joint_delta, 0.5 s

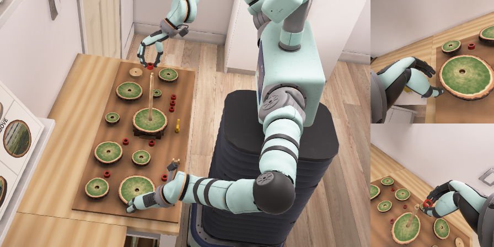R joints 133 54 -108 118 89 -47 117, 465 8 296, -5 35 -93, 99 13 0, 18, tips 13 24 104, 20 55 105, 5 55 105. L joints 49 100 -79 122 28 -34 127, 429 395 55, 15 -31 -94, -90 -43 0, 38, tips 13 -14 104, 17 -65 105, 3 -65 105. Torso joints 242. Base. Camera 347 1019 1083, -2 -69 -72, -99 -8 10

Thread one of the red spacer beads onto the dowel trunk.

R510479503499508487519498t500501500i500498500m500500499 L500500500500499501500499t500500500i500500500m500500500 B500500500
